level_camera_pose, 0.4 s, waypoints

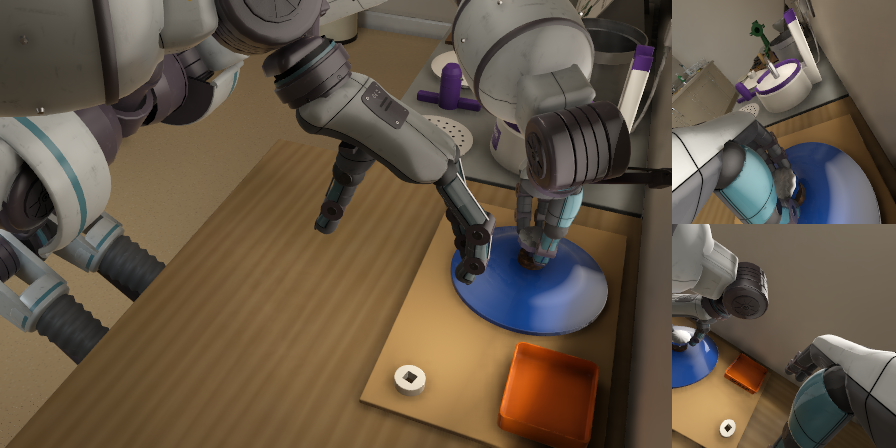R 55 408 475, 0 100 0, 93 0 -38, 119, tips 21 -14 152, 30 130 154, 6 130 155. L 275 590 682, 1 100 0, -7 0 -100, 39, tips 21 -27 153, 30 -86 154, 6 -86 154. Base. Camera 676, 0 64 77, 100 1 0
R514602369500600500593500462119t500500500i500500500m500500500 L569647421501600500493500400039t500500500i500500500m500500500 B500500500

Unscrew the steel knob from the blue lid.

L569647420500600499490499400040t500501500i500499500m500499500
